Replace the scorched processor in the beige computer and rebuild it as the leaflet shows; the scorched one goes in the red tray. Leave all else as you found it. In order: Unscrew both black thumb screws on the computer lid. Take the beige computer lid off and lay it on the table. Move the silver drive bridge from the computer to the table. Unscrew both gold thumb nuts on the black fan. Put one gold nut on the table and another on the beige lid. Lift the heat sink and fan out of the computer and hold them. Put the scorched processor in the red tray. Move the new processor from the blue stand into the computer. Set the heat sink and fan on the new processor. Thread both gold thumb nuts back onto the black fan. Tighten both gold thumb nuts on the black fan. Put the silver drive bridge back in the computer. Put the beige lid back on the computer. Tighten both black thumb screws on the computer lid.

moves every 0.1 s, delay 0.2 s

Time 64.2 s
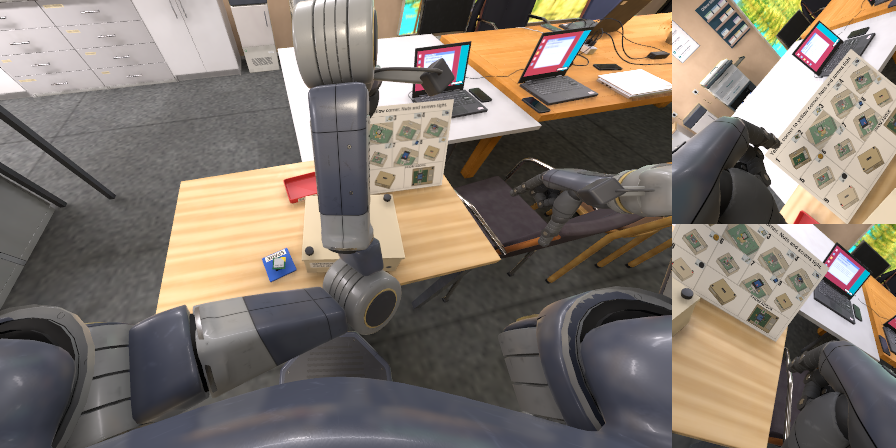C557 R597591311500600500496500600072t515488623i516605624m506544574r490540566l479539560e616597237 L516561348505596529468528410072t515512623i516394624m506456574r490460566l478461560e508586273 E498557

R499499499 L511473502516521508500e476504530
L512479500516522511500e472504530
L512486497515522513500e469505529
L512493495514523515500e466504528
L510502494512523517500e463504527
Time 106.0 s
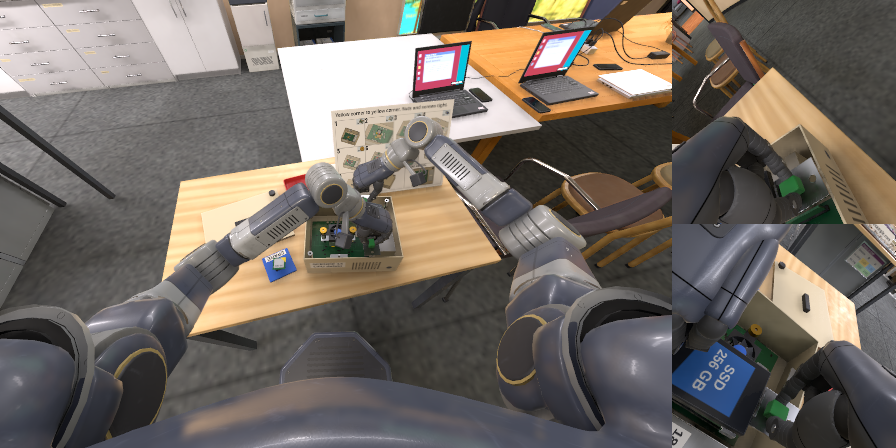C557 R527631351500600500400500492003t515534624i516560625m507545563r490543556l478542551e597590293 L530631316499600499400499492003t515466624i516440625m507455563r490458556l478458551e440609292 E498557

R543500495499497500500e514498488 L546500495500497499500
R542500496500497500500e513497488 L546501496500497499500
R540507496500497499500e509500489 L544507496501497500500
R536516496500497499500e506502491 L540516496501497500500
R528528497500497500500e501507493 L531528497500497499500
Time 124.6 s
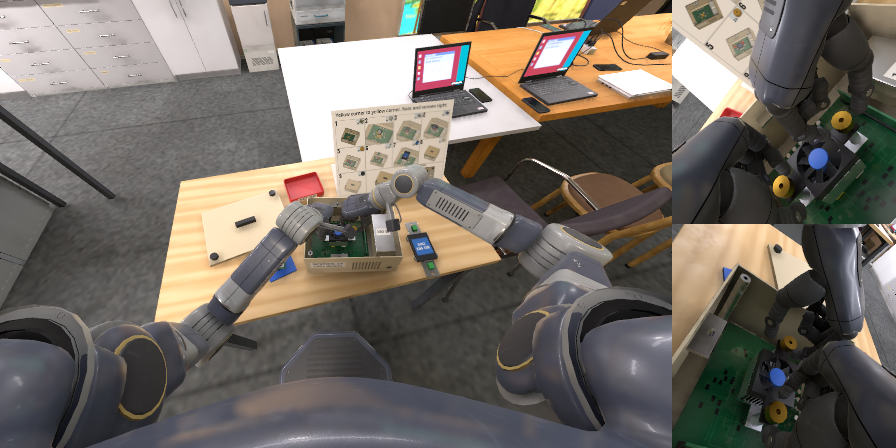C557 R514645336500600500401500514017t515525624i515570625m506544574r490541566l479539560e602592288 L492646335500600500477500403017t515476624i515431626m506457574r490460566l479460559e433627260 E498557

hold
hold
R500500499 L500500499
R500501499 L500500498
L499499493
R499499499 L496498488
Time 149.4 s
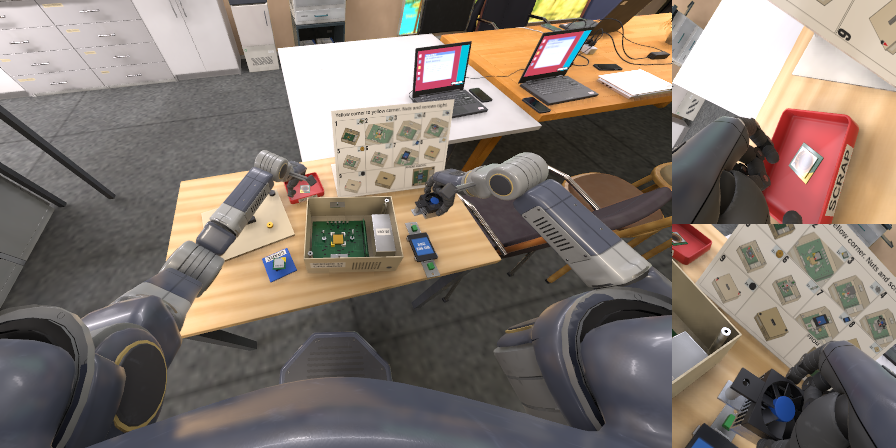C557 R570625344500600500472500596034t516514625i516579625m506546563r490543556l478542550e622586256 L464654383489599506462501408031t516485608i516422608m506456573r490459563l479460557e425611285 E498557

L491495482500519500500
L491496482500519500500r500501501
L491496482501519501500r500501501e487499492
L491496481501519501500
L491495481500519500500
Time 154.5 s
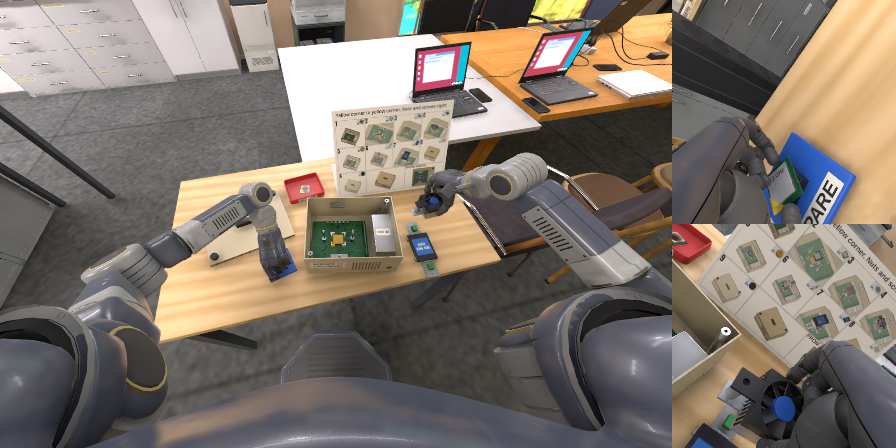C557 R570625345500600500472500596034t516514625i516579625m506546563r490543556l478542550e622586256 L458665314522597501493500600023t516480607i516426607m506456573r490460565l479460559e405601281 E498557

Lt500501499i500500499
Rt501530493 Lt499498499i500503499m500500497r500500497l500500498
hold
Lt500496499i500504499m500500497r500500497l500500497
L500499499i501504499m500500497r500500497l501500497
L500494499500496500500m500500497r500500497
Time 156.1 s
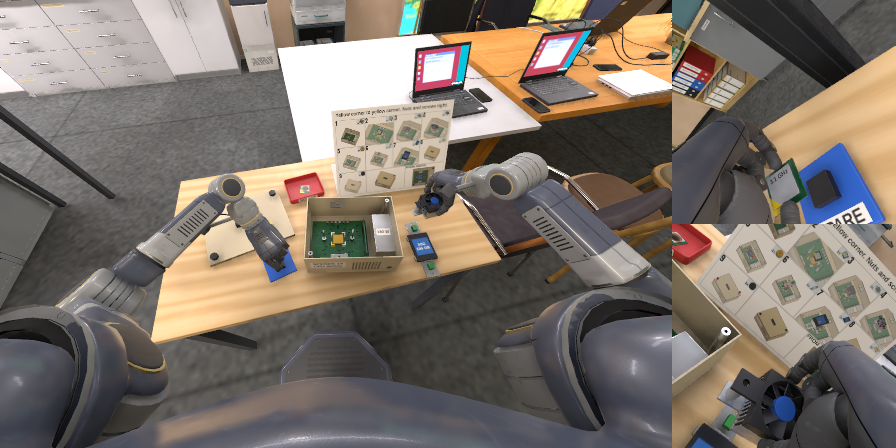C557 R570625345500600500472500596034t515514625i516579625m506546563r490543556l478542550e622586256 L458650314518598513441500580020t517478607i517430607m506456565r490459558l479460553e397603267 E498557

L501484499500481500500e494502485
L501483500501481500500
L501483500501482500500
L500484499500482500500
L501484499500481499500
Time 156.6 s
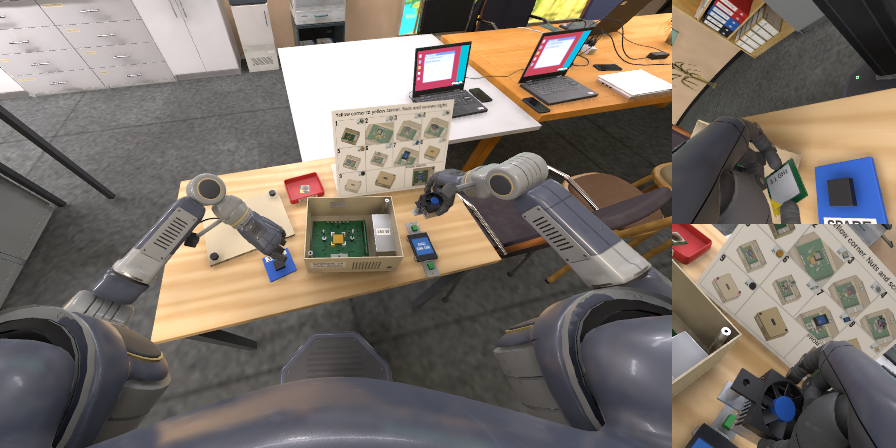C557 R570625345500600500472500596034t515514625i516579625m506546563r490543556l478542550e622586256 L459640315511597519414500552020t517478607i517430607m506455564r490458557l478459552e395605259 E498557

L502485500500481499500
L503486501500482500500
L507489502500482500500e501502494
L511494504500481500500e503503496
L514497505500481500500
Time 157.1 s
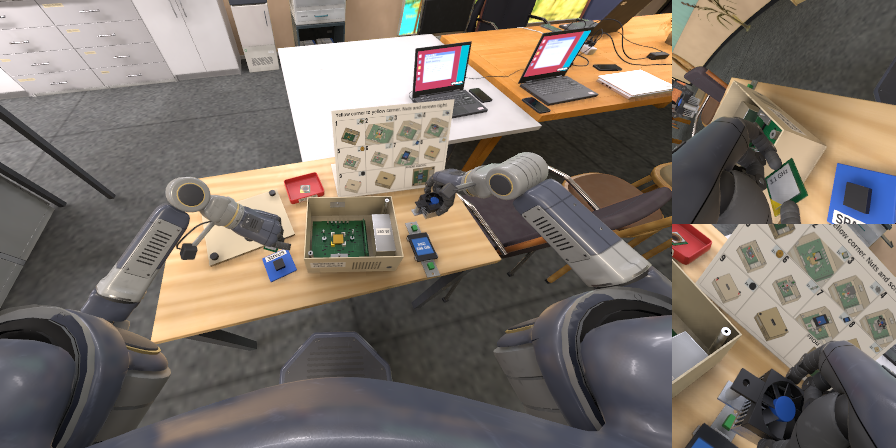C557 R570625345500600500472500596034t515514625i516579625m506546563r490543556l478542550e622586256 L460633316505597522402500521020t517478607i517430607m506455564r490458557l478459552e395607253 E498557

Rt503530493 L516498506500482500500
L517499506500482500500
L518500506500481500500
L518500507500481500500
L517499507501481500500
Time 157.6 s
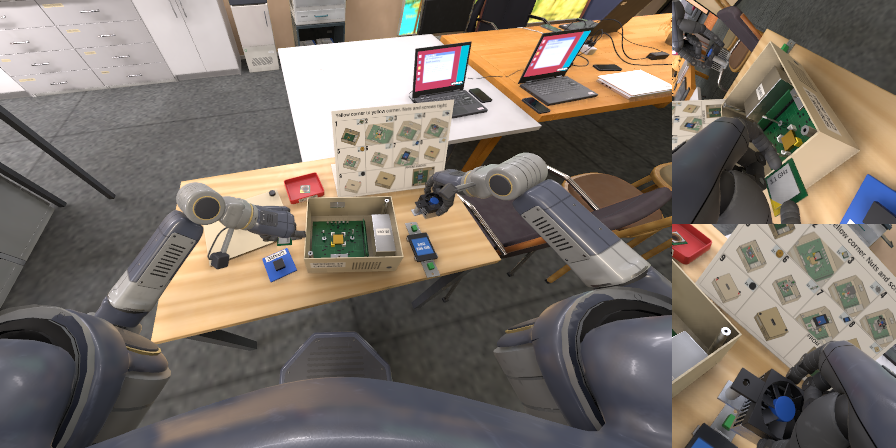C557 R570625345500600500472500596034t516514625i516579625m506546563r490543556l478542550e622586256 L469633320497598522401500485020t517478607i517430607m506455564r490458557l478459552e399612253 E498557

L517499507501481500500
L517499507500481500500
L516500507500481500500
L517500507501481500500
L517499507501481500500
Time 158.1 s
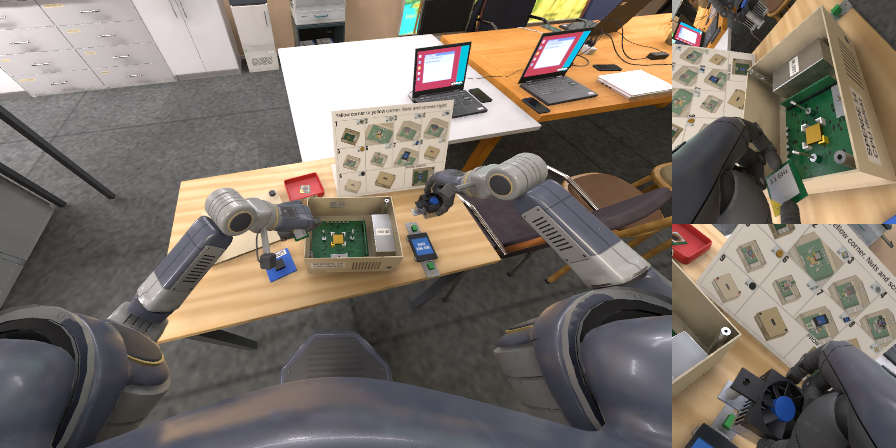C557 R570625345500600500472500596034t516514625i516579625m506546563r490543556l478542550e622586256 L478633324489598519413500451020t517478607i517430607m506455564r490458557l478459552e407616259 E498557

L516499507500482500500
L516499507500482500500
L517500507500481500500
L517500507501481500500
L516499507501481500500e521496524
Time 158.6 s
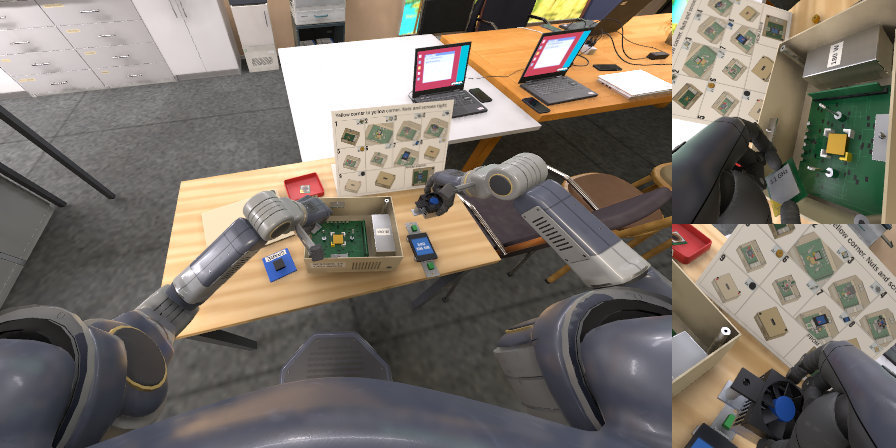C557 R570625345500600500472500596034t516514625i516579625m506546563r490543556l478542550e621586256 L488633329483598514436499424020t517478607i517430607m506455564r490458557l478459552e418618269 E498557

L516499507500481500500e521494525
L516499507500481500500e524494524
L516499507501481500500e526493522
L516500507501481500500
L513506506500482500500
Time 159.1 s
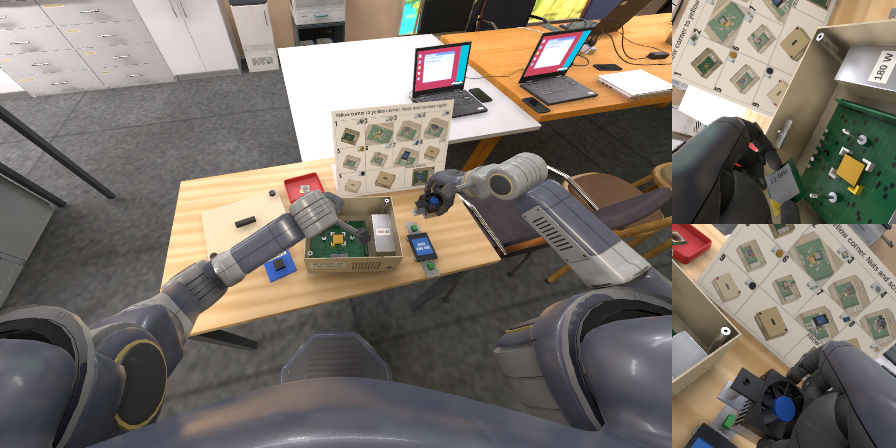C557 R570625345500600500472500596034t516514625i516579625m506546563r490543556l478542550e621586256 L497633333479597507467500405020t517478607i517430607m506455564r490458557l478459552e431615282 E498557

L510514505500482499500
L505526502501483499500
L501536500501485500500
L499541499500491500500e503509489
L499540499e498508488
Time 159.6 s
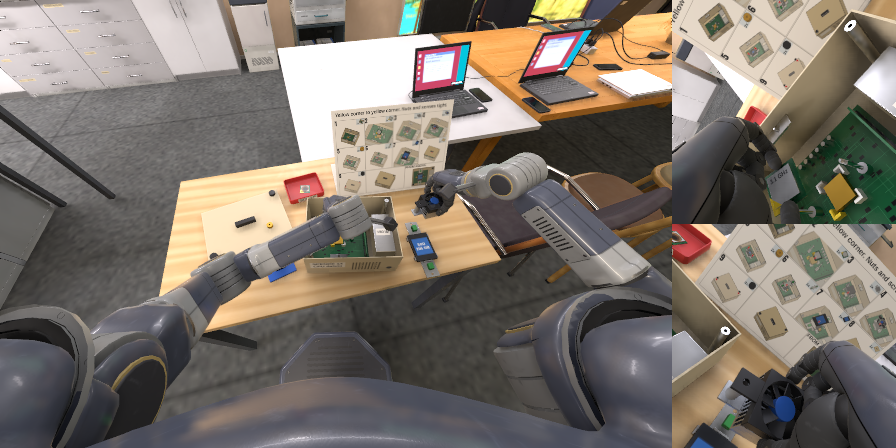C557 R570625345500600500472500596034t516514625i516579625m506546563r490543556l478542550e621586256 L502644335478597500500500400020t517478607i517430607m506455564r490458557l478459552e442617283 E498557

L499533499e497507489
L499523499e498505492
L499512499
L499503499
hold
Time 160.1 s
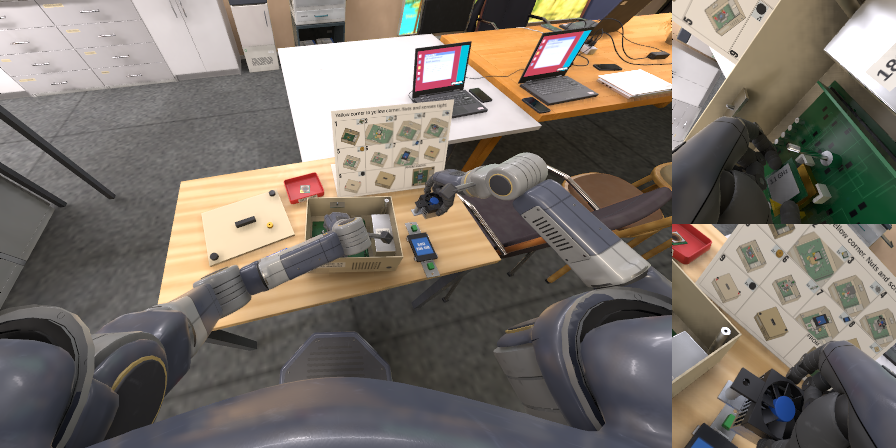C557 R570625345500600500472500596034t516514625i516579625m506546563r490543556l478542550e621586256 L502660335478597499503500400020t517478607i517430607m506455564r490458557l478459552e441620279 E498557

hold
L500501499
L500504500
L500505500
L500505499
L499505499
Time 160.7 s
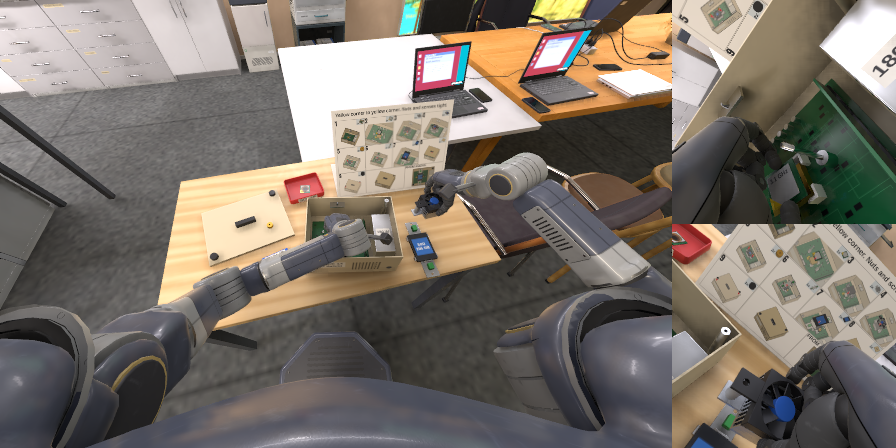C557 R570625345500600500472500596034t516514625i516579625m506546563r490543556l478542550e621586256 L502661336478597499502500400020t517478607i517430607m506455564r490458557l478459552e441620278 E498557

L499505499
hold
L499501499
hold
hold
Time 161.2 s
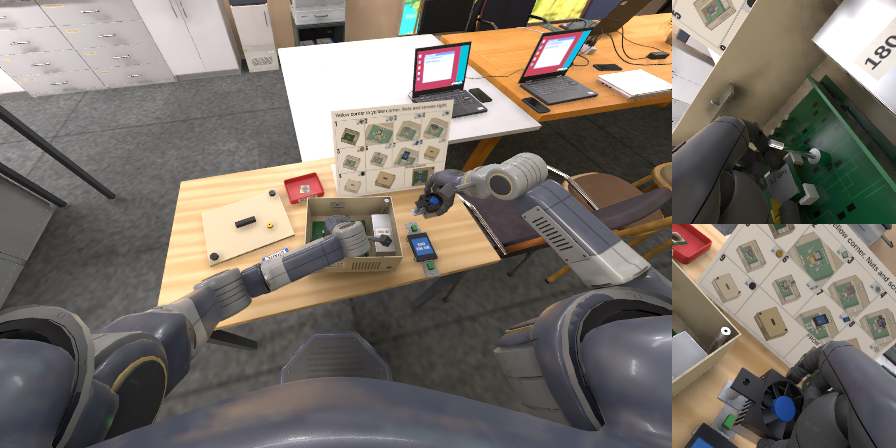C557 R570625345500600500472500596034t516514625i516579625m506546563r490543556l478542550e621586256 L502663336478598499502500400020t516478607i517430607m506455564r490458557l478459552e441620278 E498557

L499500499i500503499
Lt500499500i500501500
Lt500501500i500499500
L499499499t500503500i500498500
L499488499t500504500i500497500
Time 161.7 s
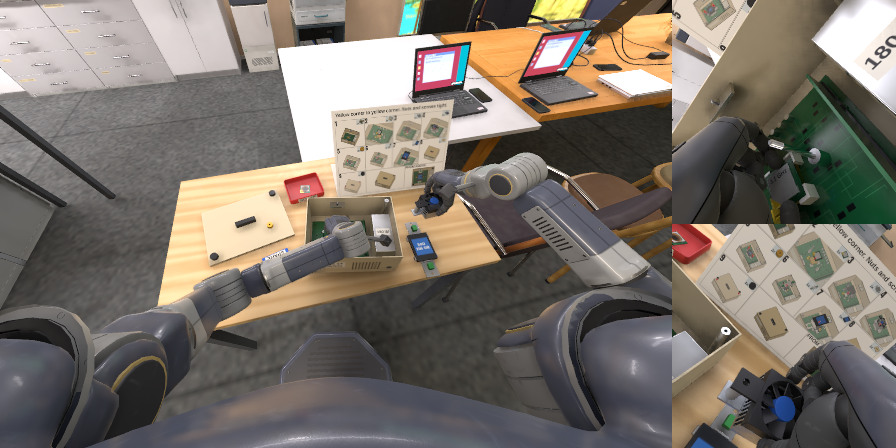C557 R570625345500600500472500596034t516514625i516579625m506546563r490543556l478542550e621586256 L502663336478598499502500400020t516478606i517429608m506455564r490458557l478459552e441620278 E498557

L499473499t498505500i499495500
L499460499t499505501i499494500m500501504r500500503l500501503
L498451499m500500506r500501504e502487519
L494448501m500500506e500485521
L486452503500501500500m500500506l500500502e495487516
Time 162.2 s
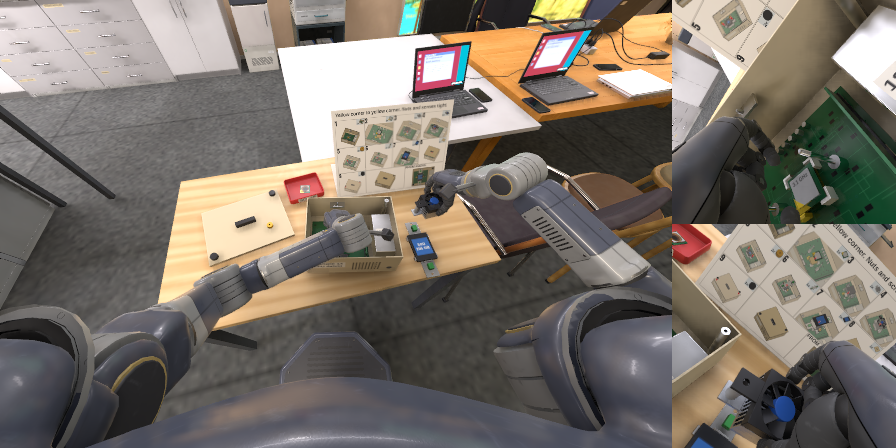C557 R570625345500600500472500596034t516514625i516579625m506546563r490543556l478542550e621586256 L502650335478598499502500400029t515484607i516423608m506456566r490458559l478460553e442617283 E498557

L470468506499503497500m500501504r500500502e480496500
L455484509499505495500i500499501m500501503l500500502e465506484
L447495511499506495500r500500502e462511473
L447501511499507495500r500500502l500500502e466511468
L449509511500506494500e472511464
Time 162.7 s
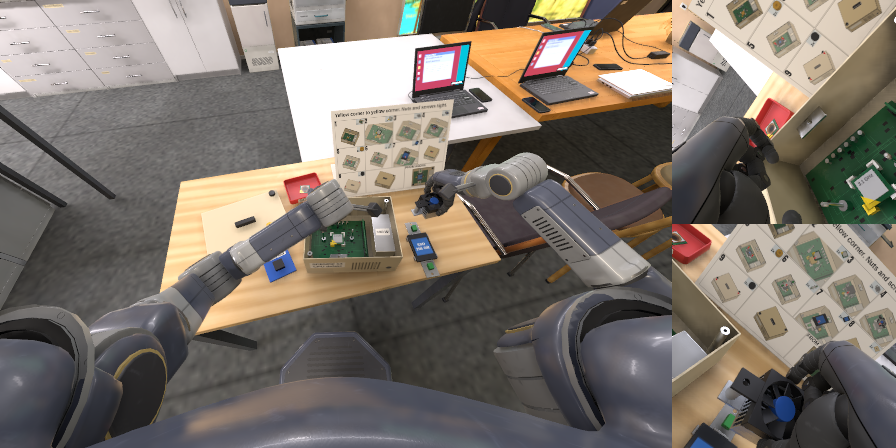C557 R570625345500600500472500596034t516514625i516579625m506546563r490543556l478542550e621586256 L487632339483599500497499400031t515485607i516421608m506457574r490459563l478460557e429617279 E498557

L451516511500506495500r500500502
L454523510500506495500r500501502l501501502
L456529510500506495500
L457531509499506495500
L460529508500505495500
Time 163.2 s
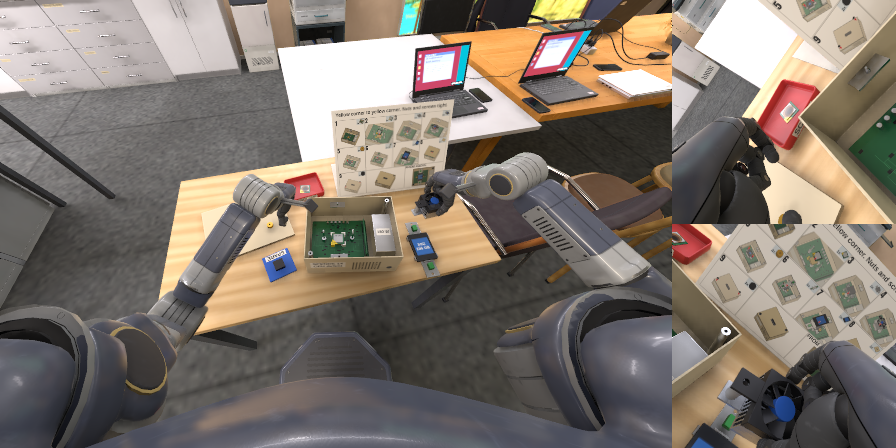C557 R570625345500600500472500596034t516514625i516579625m506546563r490543556l478542550e622586256 L460641345493600500484499401031t515485607i516421608m506457574r490460566l478460559e419623259 E498557

L469524506500504496500
L479518504500503498500
L489510502
hold
hold
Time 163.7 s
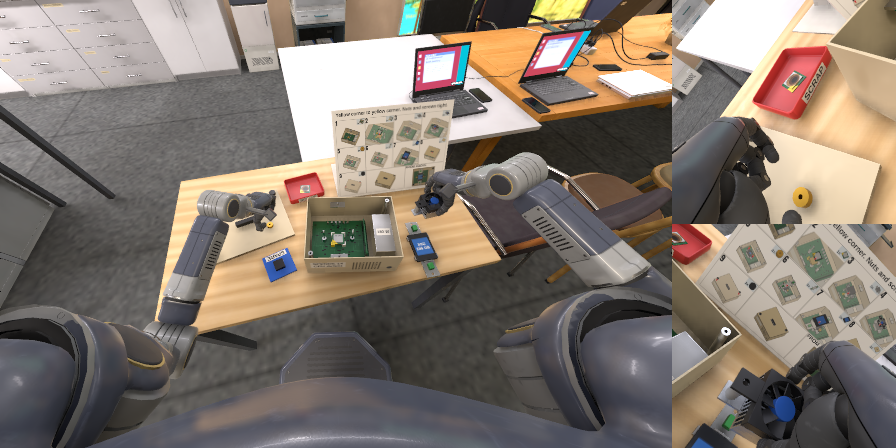C557 R570625345500600500472500596034t516514625i516579625m506546563r490543556l478542550e622586256 L444654349500600500477500403031t515485607i516421608m506457574r490460566l479461560e419624252 E498557

hold
hold
hold
L501499499
hold
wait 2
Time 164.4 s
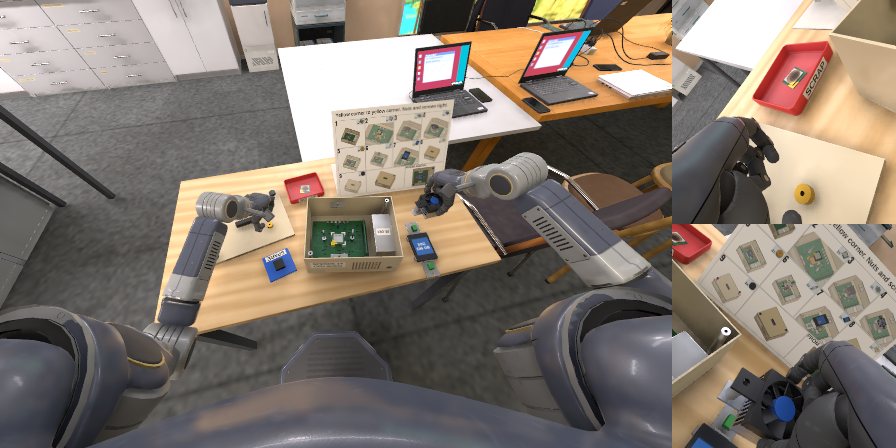C557 R570625345500600500472500596034t516514625i516579625m506546563r490543556l478542550e622586256 L444654349500600500477500403031t515485607i516421608m506457574r490460566l479461560e419625252 E498557

Lt501500501i500499502
Lt502504508i499494509
Lt502513515i499484515
Lt499522514i499479513
Lt500522508i501484507
Lt499514502i501490500
Lt499507499
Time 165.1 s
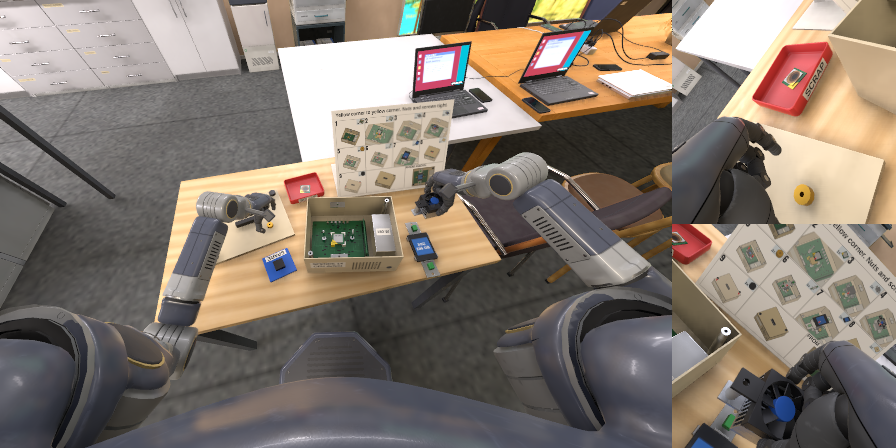C557 R570625345500600500472500596034t516514625i516579625m506546563r490543556l478542550e622586256 L444654349500600500477500403063t516506624i515398625m506457574r490460566l479461560e419625252 E498557

hold
hold
R488499497500501500500 Lt499492501i499508500
R475499496500502500500 Lt500483502i500512501
R463500495500504500500 Lt500484501i500512500
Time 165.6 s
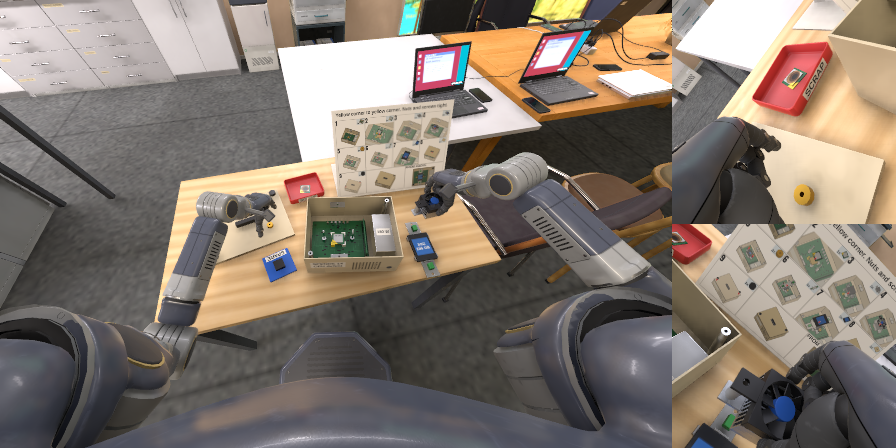C557 R568625344500600500472501596034t516514625i516579625m506546563r490543556l478542550e621586257 L444654349500600500477500403068t515511623i515398625m506457574r490460566l479461560e419625252 E498557

R456501493500505500500e489507527 L499500499t500487500i500511500
R451501492501505500500e485507532 Lt500489500i500511500
R451501493501505500500e481508536 Lt500496500i500504500
R451502493500506500500e476509539 Lt500492500i500507500m500500497r500500498l500500498
R451502492500506500500e471508540 Lt500501500i500501500m500500501r499500500l501500500
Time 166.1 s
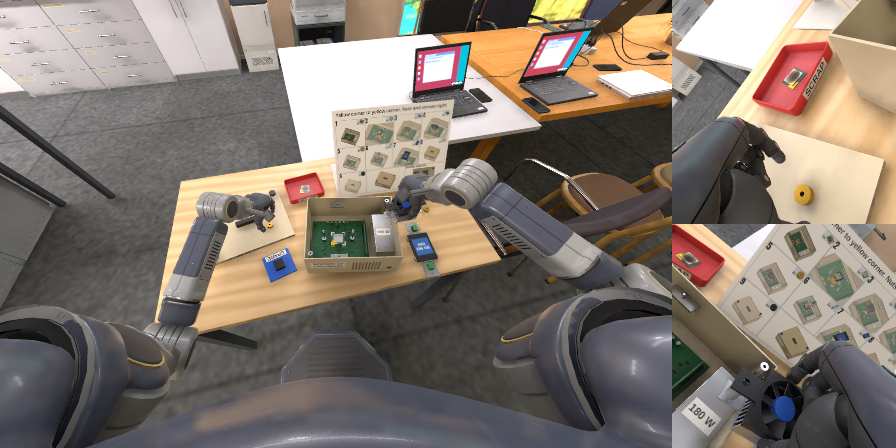C557 R544626341500600500481500598034t516514625i516579625m506546563r490543556l478542550e614590272 L444655349500600500477500403038t515490625i515417626m506457574r490460566l479461560e419625252 E498557

R451501492500505500500e467507539 Lt500496500i500505500m500500499r500499499l500500499
R451501493500505500500e464507538 Lt500499500i500501500m500500502r500500501l500500501
R451502493500506501500e459504537 Lt500497500i500504500m500499500
R452504492500505500500 Lt500499500i500499500m500500501r500500501
R458511493500504500500
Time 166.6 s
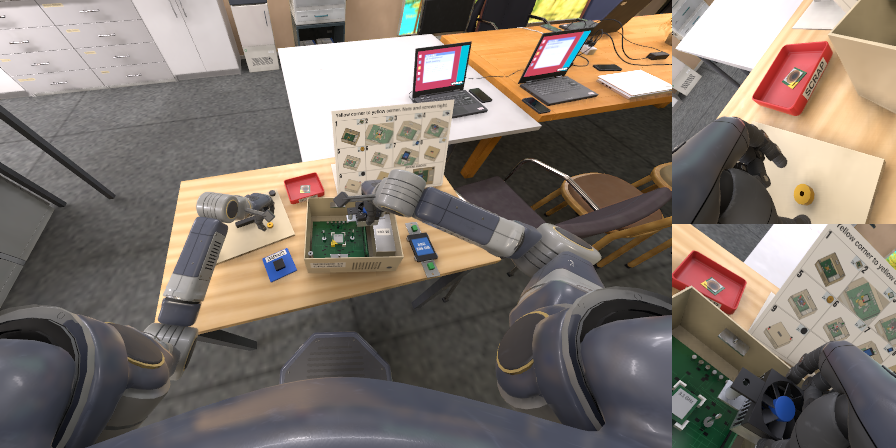C557 R517628337500600500492500600034t516514625i516579625m506546563r490543556l478542550e595594293 L444655349500600500477500403032t515486625i515421626m506457574r490460566l479461559e419625252 E498557

R466519495500504500500
R481522496
R495520498e496506497
R501512499e502503497
Re502501499
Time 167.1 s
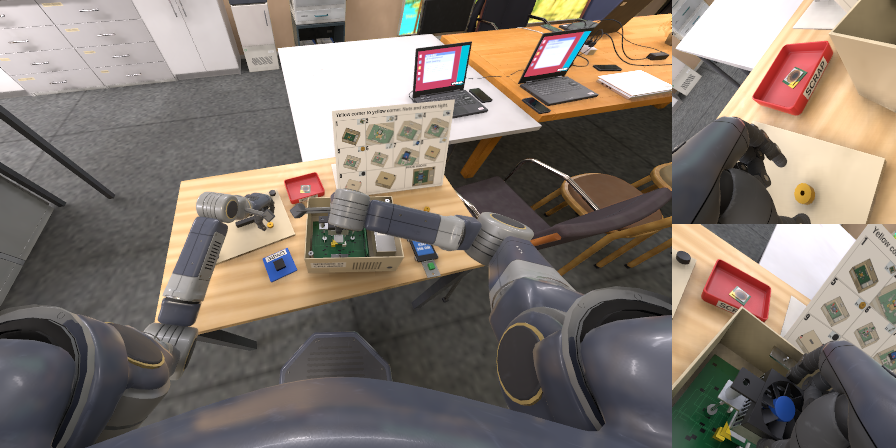C557 R503638335501600500497500600034t516514625i516579625m506546563r490543556l478542550e581598299 L444655349500600500477500403032t515486625i515420626m506457574r490460566l479461560e419625252 E498557

hold
hold
hold
hold
R501499499
R502499499
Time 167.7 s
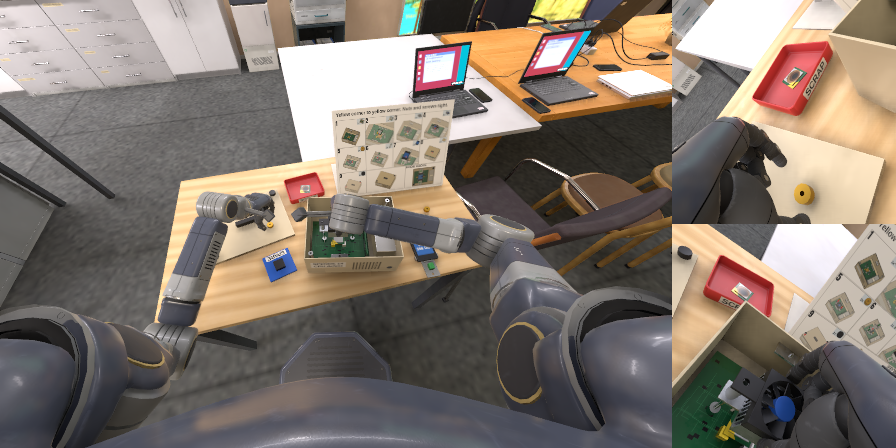C557 R503638335500600500497500600034t516514625i516579625m506546563r490543556l478542550e581599298 L444654349500600500477500403032t515486625i515420626m506457574r490460566l479461560e419625252 E498557

hold
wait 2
R501500499
R501501499
R501504499
R501506499
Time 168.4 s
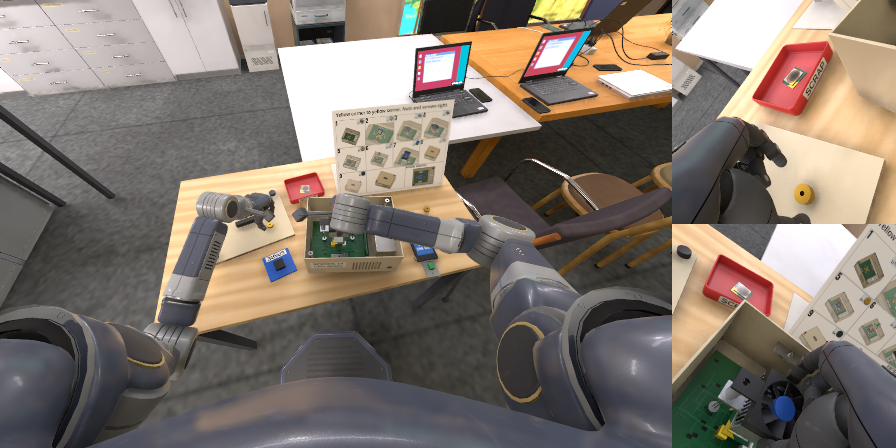C557 R503639335500600500497500600034t516514625i516579625m506546563r490543556l478542550e582599298 L444654349500600500477500403032t515486625i515420626m506457574r490460566l479461560e419625252 E498557

R500509499
R500511499
R501513499
R501515499e501504496
R500515499e500503497
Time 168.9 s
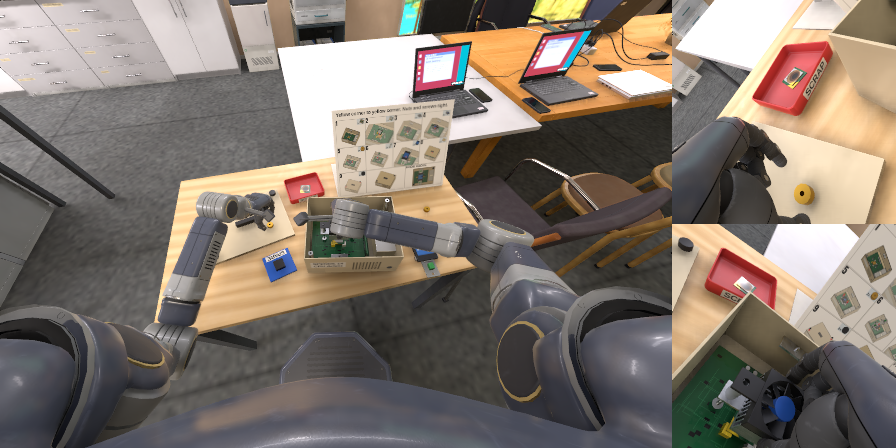C557 R503644335500600500497500600034t516514625i516579625m506546562r490543556l478542550e582601296 L444654349500600500477500403032t515486625i515420626m506457574r490460566l479461560e419625252 E498557

R500512499e500503497
R500509499e500503497
R500507499e500502498
R500505499e500502499
R500503499e499501500
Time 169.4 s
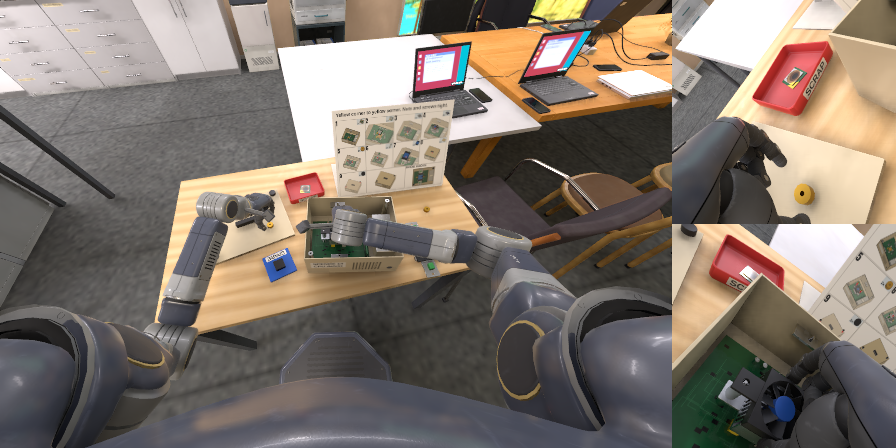C557 R503652335500600500497500600034t516514625i516579625m506546563r490543556l478542550e582603294 L444655349500600500477500403032t515486625i515420626m506457574r490460566l479461560e419625252 E498557

hold
R501500498
R502500499
hold
R501500500500501500500
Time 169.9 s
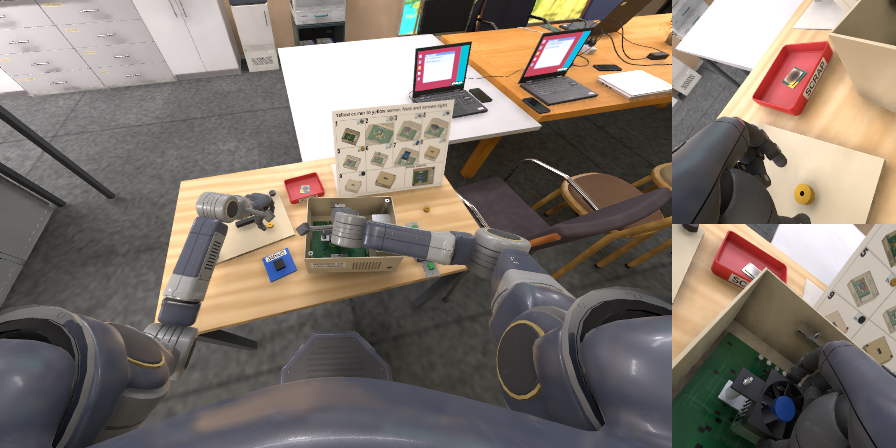C557 R503653335500600500497500600034t516514625i516579625m506546563r490543556l478542550e582604294 L444654349500600500477500403032t515486625i515420626m506457574r490460566l479461560e419625252 E498557

R500500500
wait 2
Rt502523496i502478496
R500499499t500508499i500492499
Rt500499500i500501500
R500498499t500498500i500502500
R500488499t500497500i500503500
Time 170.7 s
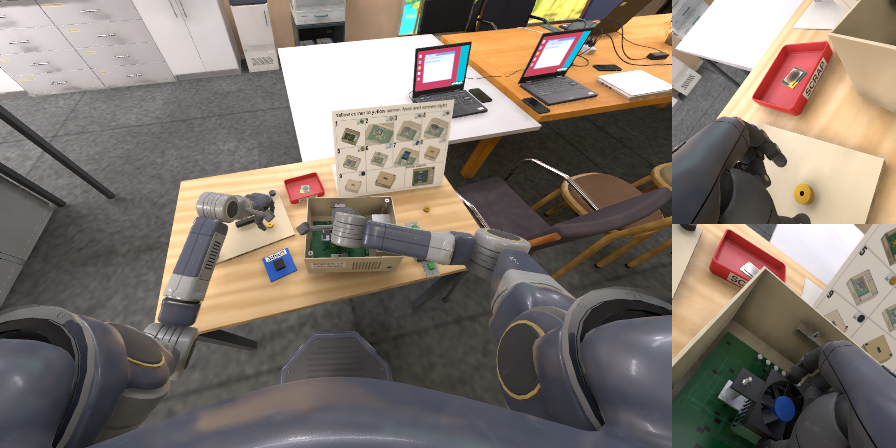C557 R503653335500600500498500600035t516513624i516580625m506546563r490543556l478542550e582604294 L444655349500600500477500403032t515486625i515420626m506457574r490460566l479461560e419625252 E498557

R501475499t500496500i500504500
R503463500t500494500i500506500m500499505r500498503l500499503e503486510
R508457502500499500500t500496500i500503500m500499506r500497504e506482511
R521465508500496500500t499499500m500500506r500499505l501498506e520484501
R536478513500493500500m500500506r500499503l500499503e534487488
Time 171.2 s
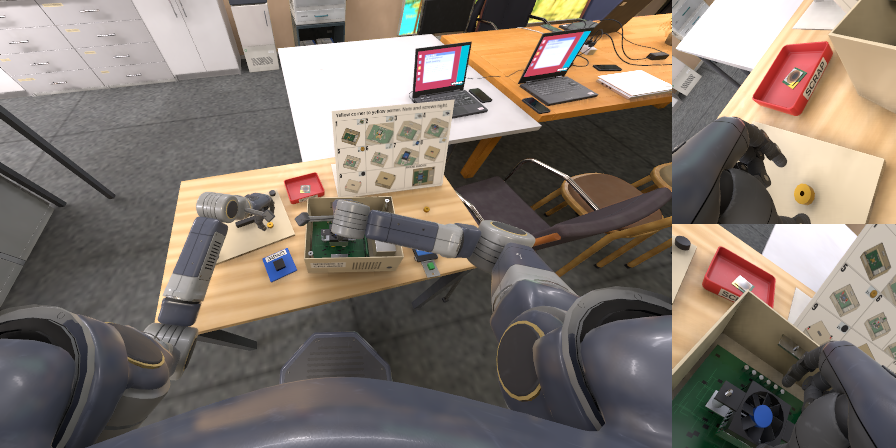C557 R505638336500600500497500600044t516507625i516586626m506545566r490541558l478541553e583599298 L444655349500600500477500403032t515486625i515420626m506457574r490460566l479461560e419625252 E498557

R545489516500492500500i499500500m500499505r500500502e541489478
R547496518500492500500m500499504r500500502l500500502e540491473
R547499518500492500500m500499503r500500502e536491471
R547500518500492500500r500500502e531490472
R547500518500492500500m500500501r500500502l501500502e527489473
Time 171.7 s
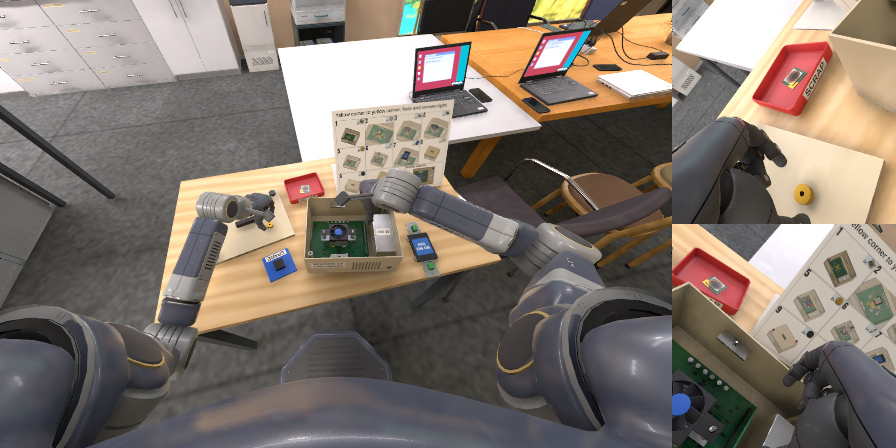C557 R528632346500600500482500598043t515507625i515586625m506544573r490541563l478540557e603592286 L444654349500600500477500403032t515486625i515420626m506457574r490460566l479461560e419625252 E498557

R547500518500492500500r500500502e523488476
R547505518500492500500r500500502e518490479
R545511518500492500500l500499501e513494482
R543518517501492500500e508498486
R541524516501491500500
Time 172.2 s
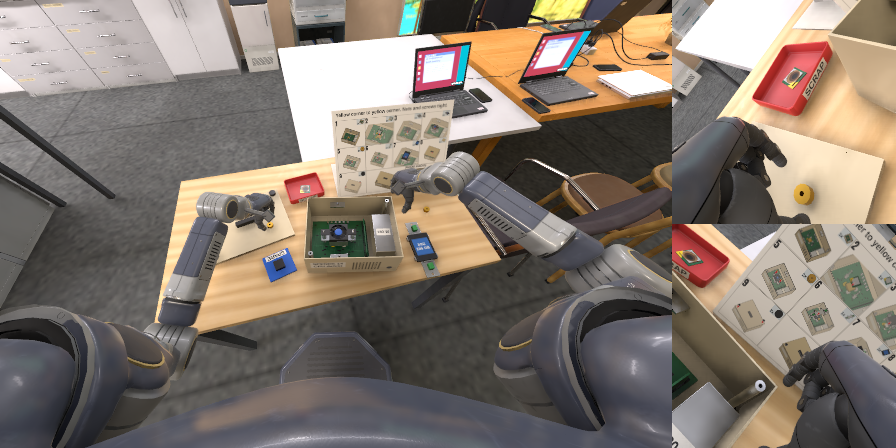C557 R553635356500600499468501595043t515507625i515586625m506544574r490541565l479539559e615587273 L444655349500600500477500403032t515486625i515420626m506457574r490460566l479461560e419625252 E498557

R539527515500491500500
R538528514500492500500
R538527514501492499500
R535526513501492499500
R526521510500494500500
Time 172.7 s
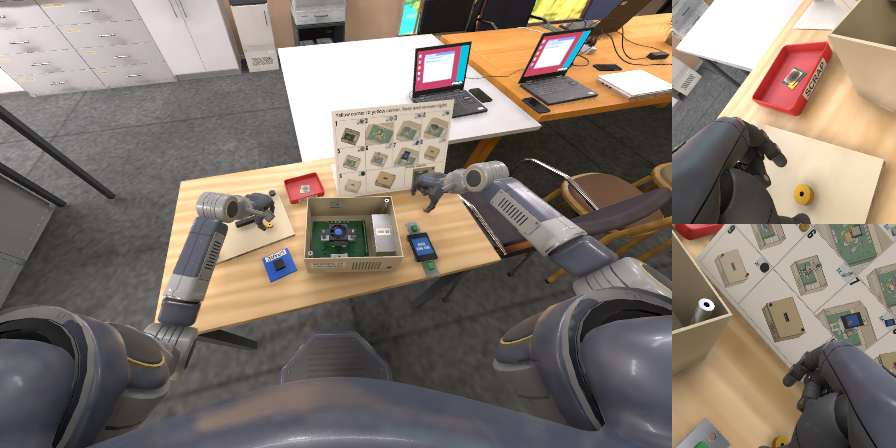C557 R576650365500600500453500588043t515507625i515586625m506544574r490541566l478539560e615590270 L444654349500600500477500403032t515486625i515420626m506457574r490460566l479461560e419625252 E498557

R517515506500496500500
R508508503
R502502500
hold
hold
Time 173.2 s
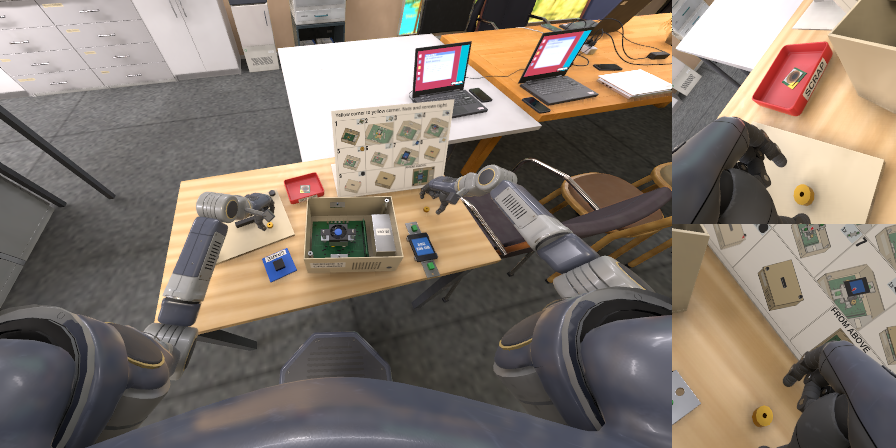C557 R584657369499600500448500585043t515507625i515586625m506544574r490541566l478539560e612593273 L444654349500600500477500403032t515486625i515420626m506457574r490460566l479461560e419625252 E498557

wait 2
R499503499t500507500i500492500e500499502 L500507499t500492500i500509500e498499499
R499508499t500511500i500489500e498501502 L499514498t500488500i500512500
R499510499i500489500 L499515498i500512500
R498509498t500509500i500488500 L499513499t500489500i501513500
R498509499t500509500i500487500 L499508499t500490500i500506500
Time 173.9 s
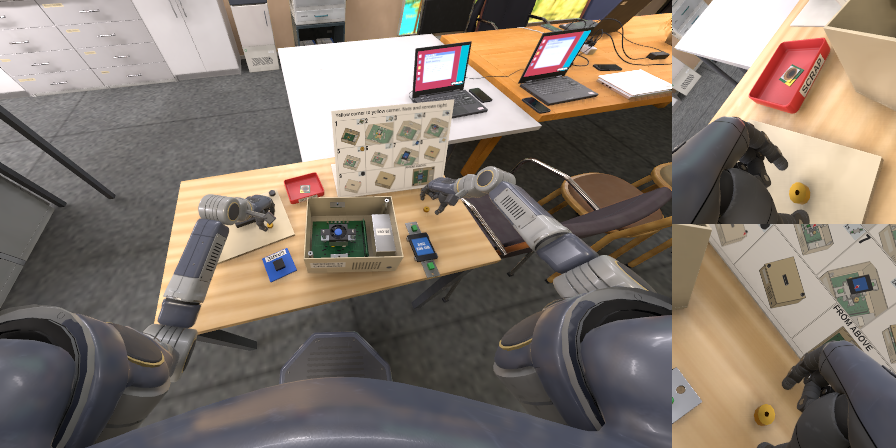C557 R584660369500600500448500585032t515514625i515578626m506544574r490541566l478539560e611594273 L444658349500600500477500403020t515478625i515429626m506457574r490460566l479461560e419625250 E498557

R499509499t500509500i501487500 Lt500496500i500506500
R499505499t500510500i500493500 Li500504500
Rt500508500i500496500 Lt500498498i501507498r500500499
Rt501504499i501494499m500500499 Lt501491497i502511496m500500497r500500497l500500498
Rt500502500i500497500m500501500 Lt501486496i502512496l501500497
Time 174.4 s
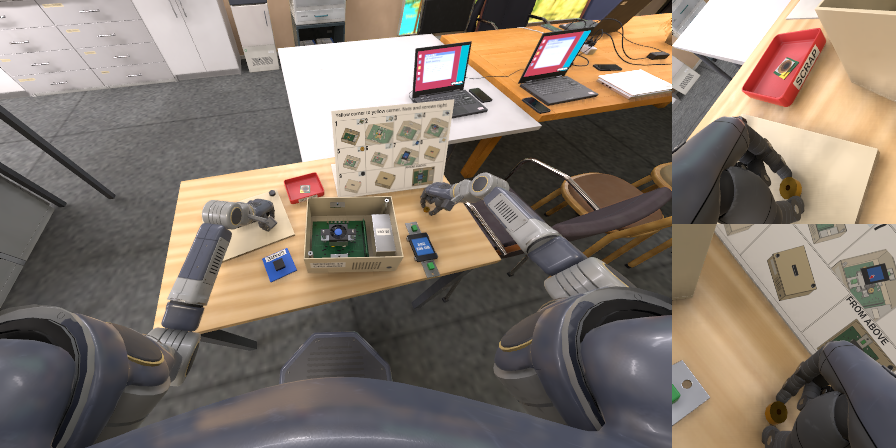C557 R584664369500600500448500585011t515528625i515563626m506543574r490541566l478539560e610596273 L444661349500600500477500403008t515471625i515438626m506457574r490460566l479461560e420626249 E498557

Rt500504499i501495499m500500499 Lm500500497r500500497
Rt500510497i501492497m500500498r500500498l501501498 Lm500500497r500500497l501499497
Rt501515495i502487495m500500497r500500497 Lm500500497r500500497
Rt501514496m500500497l501501497 Li502512496m500500497r500500497l500500498
Rm500500497r500500497 Lm500500497r500500497l500500498
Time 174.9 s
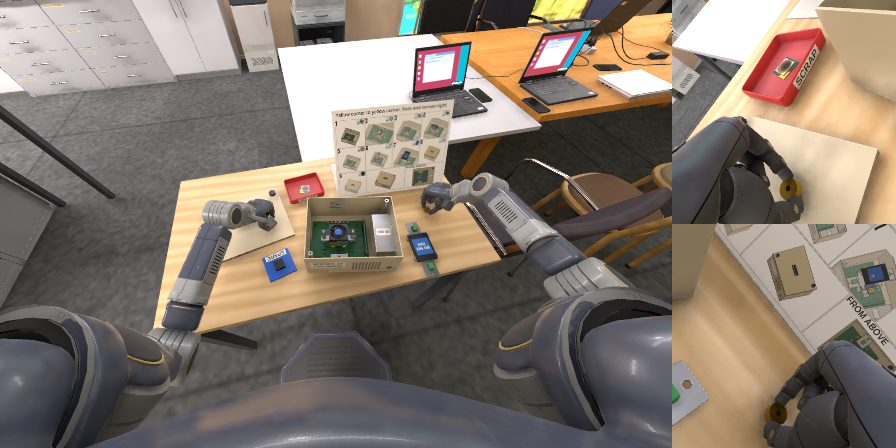C557 R584664369500600500448500585007t515530624i516560625m506544573r490541565l479539559e610596273 L444661349500600500477500403006t515469624i516439625m506456570r490460562l479460556e420626249 E498557

Rm500500497r500500497l500500498
Rm500500497l500500498 Li501512496m500500497r500499497l500499498
Rm500500497r500500497l500500498
Lm500500497l500499498
Rm500500497r500501497l500501498
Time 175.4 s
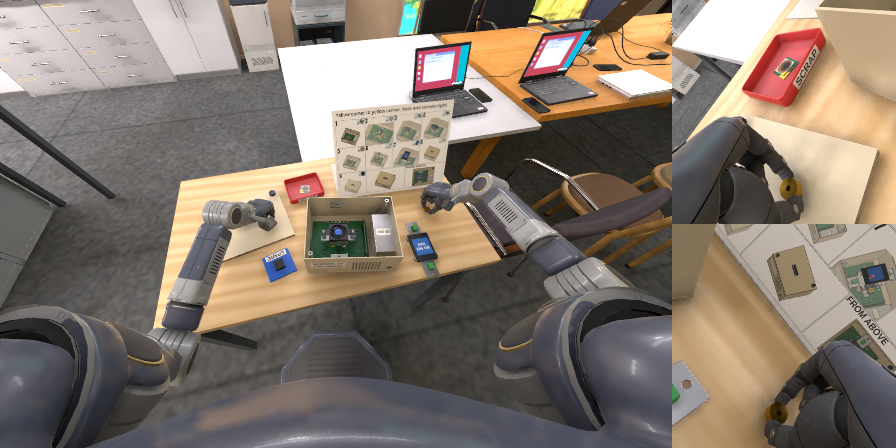C557 R584664369500600500448500585007t515530624i516560625m506544568r490540561l479540555e610596273 L444661349500600500477500403006t515469624i516439625m506456566r491460558l479460553e420626249 E498557

Lm500499498r499499499l500499499
hold
Rt502513496m500500497r499501498l500501498
Lr500498499
hold
R499499499
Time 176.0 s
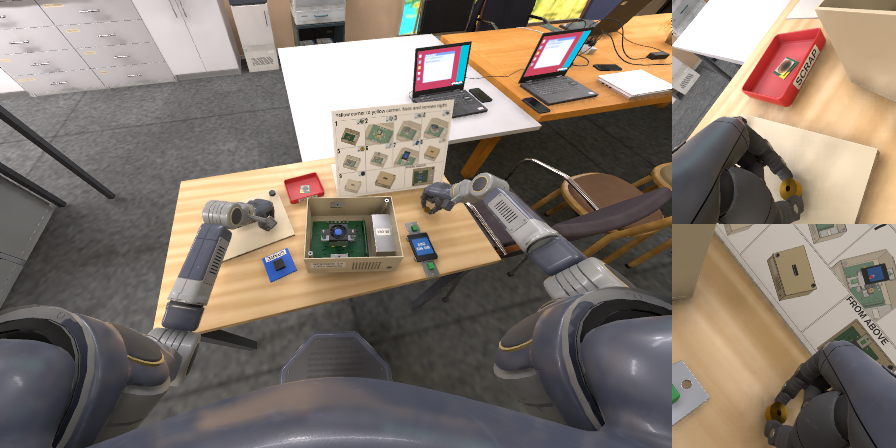C557 R584664369500600500448500585007t515531624i516560625m506544563r490542556l478542551e610596273 L444661349500600500477500403007t515469624i516439625m506455563r490458556l478458551e420626249 E498557

hold
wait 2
R497486498500499500500 L502487498
R492472496500497500500 L506475497
R480466489501492500500e510486499 L518468493
R467466483500487500500e509485499 L530466489
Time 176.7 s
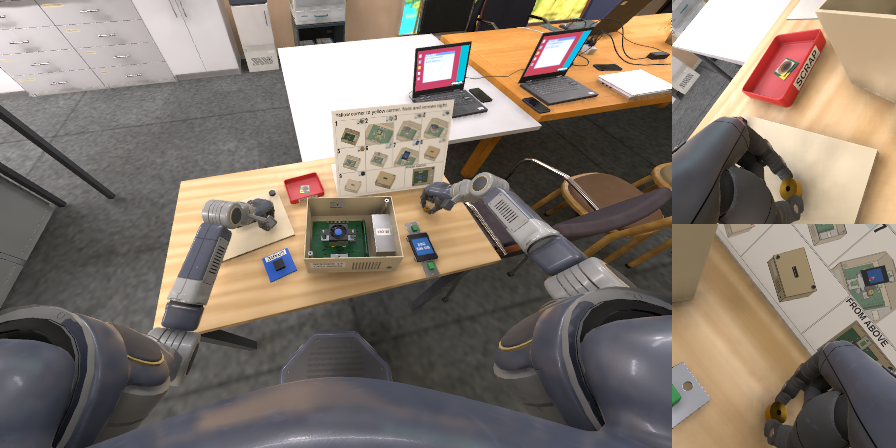C557 R583660368500600500447500585007t516531624i516560625m506544563r490542556l478542551e612594272 L445658349500600500477500403007t515469624i516439625m506455563r490457556l478458551e419625250 E498557

R461467480500484500500e506487502 L537466488
R459467480500484500500 L539467488
R459467481500484500500 L540469487
R458469480499483500500 L541473486
R455476478499483500500e498490514 L544481485e506493527
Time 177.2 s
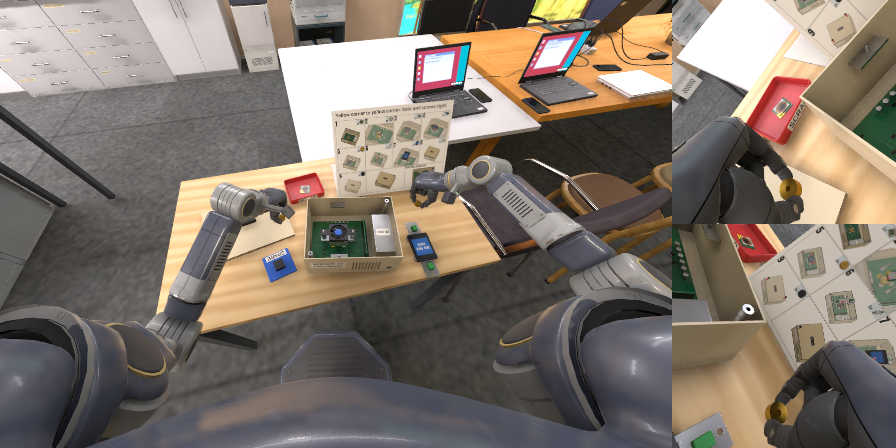C557 R564642359500600500427500568007t516531624i516560625m506544563r490542556l478542551e615587273 L463640343500600500477500403007t515469624i516439625m506455563r490457556l478458551e420623260 E498557

R452483477500483500500e496493515 L547491484e510495524
R451491477500484501500e492498516 L545504485e514499515
R451497477500484501500e488501518 L538515487
R450500476500484500500e486502520 L522522492
R450501476500484500500e483502522 L507523496
